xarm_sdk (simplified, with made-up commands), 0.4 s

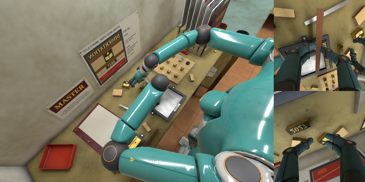R 566 31 71, 38 18 -91, 20 94 27, 32, tips 0 -25 146, 12 24 146, -12 24 147. L 411 89 101, 24 -3 -97, 93 -26 24, 7, tips 0 10 144, 12 -14 146, -12 -14 146. Base. Camera 214 351 740, 39 -35 -85, -76 -64 -8
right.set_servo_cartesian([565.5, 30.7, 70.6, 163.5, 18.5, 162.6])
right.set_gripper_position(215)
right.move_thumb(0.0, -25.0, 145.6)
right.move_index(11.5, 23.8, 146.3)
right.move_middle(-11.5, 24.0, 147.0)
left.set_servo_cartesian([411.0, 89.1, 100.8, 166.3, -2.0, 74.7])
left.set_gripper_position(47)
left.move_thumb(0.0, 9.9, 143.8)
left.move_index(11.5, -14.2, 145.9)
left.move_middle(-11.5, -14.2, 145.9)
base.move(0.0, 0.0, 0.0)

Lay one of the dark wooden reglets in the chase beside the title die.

right.set_servo_cartesian([621.0, 50.1, 64.1, 177.8, 21.4, 200.4])
right.set_gripper_position(214)
right.move_thumb(0.0, -24.6, 145.0)
right.move_index(11.5, 23.0, 146.2)
right.move_middle(-11.5, 23.9, 147.0)
left.set_servo_cartesian([403.3, 3.3, 75.1, 174.2, 4.3, 87.4])
left.set_gripper_position(0)
left.move_thumb(0.0, -16.2, 127.8)
left.move_index(11.5, 11.7, 132.9)
left.move_middle(-11.5, 11.6, 132.9)
base.move(0.0, -0.1, 0.0)
